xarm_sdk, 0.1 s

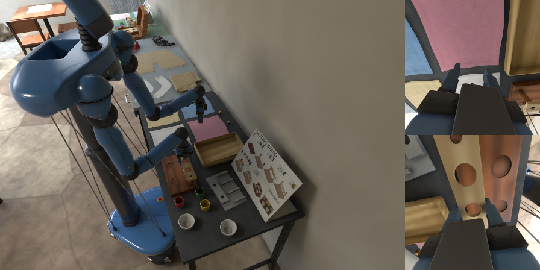R 353 -20 925, 0 0 -100, -95 -31 0, 55. L 446 346 954, 0 0 -100, 0 -100 0, 56. Base. Camera 481 -965 2015, -1 73 -68, 100 -1 -3
right.set_servo_cartesian([352.9, -19.5, 925.0, -179.8, -0.1, -71.8])
right.set_gripper_position(499)
left.set_servo_cartesian([445.7, 345.9, 953.9, -179.9, 0.1, -0.2])
left.set_gripper_position(505)
base.move(0.0, 0.0, 0.0)

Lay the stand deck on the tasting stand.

right.set_servo_cartesian([353.0, -19.5, 917.6, -179.8, 0.0, -71.8])
right.set_gripper_position(410)
base.move(0.0, -0.1, 0.0)
